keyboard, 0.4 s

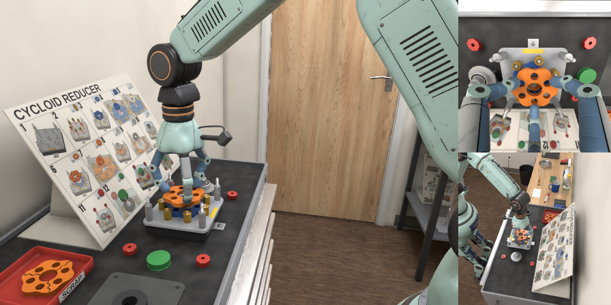R -94 337 640, 1 100 -1, -69 0 -73, 58, tips 0 -35 145, 33 19 146, -33 19 146. Base. Camera 1380, 0 37 93, 100 0 0

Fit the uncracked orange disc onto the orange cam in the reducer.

> f12 s1 i1 e1 j1 x15
